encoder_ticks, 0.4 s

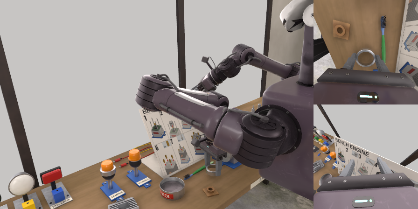R joints 87 47 -62 116 -68 -20 -62, 567 -55 289, 68 45 -58, 55 -83 0, 69. L joints 106 17 -111 116 -69 7 85, 364 23 36, 0 0 -100, 98 -22 0, 58. Torso joints 662. Base. Camera -197 699 618, 76 -56 -33, -61 -79 -6
3041,2584,1344,3371,1280,1817,1346,69,3258,2243,790,3370,1263,2126,3013,58,662,0,0,2048

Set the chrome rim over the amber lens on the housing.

3040,2585,1344,3372,1281,1817,1345,69,3343,2373,788,3384,1241,2178,3012,52,663,0,0,2048
